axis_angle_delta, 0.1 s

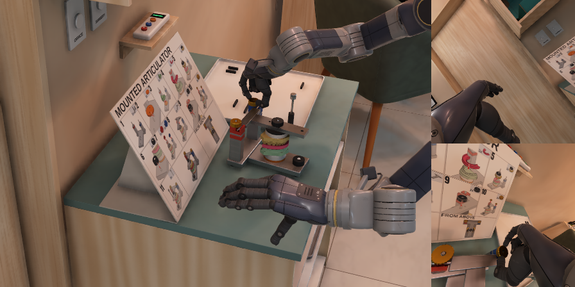R 491 -256 120, 0 0 -100, 56 -83 0, 12, tips 17 28 106, 18 65 108, 7 45 63, -10 42 56, -22 42 51. L 532 386 278, 65 -17 -74, -72 19 -67, 96, tips 15 12 123, 21 -106 124, 4 -106 125, -13 -107 122, -28 -104 102. Base. Camera 618 1324 1054, -2 -83 -56, -100 0 3

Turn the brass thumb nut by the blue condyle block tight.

right position: 0.0 0.0 -0.1; rotation: 0.00 0.12 0.99 0.5; gripper: 0.0; thumb: 0.0 0.3 -0.1; index: 0.0 -0.4 -0.2; middle: 0.0 0.0 0.1; ring: 0.0 0.0 0.0; little: 0.1 -0.1 0.1
left position: 0.0 0.0 0.0
base: 0.0 0.0 0.0
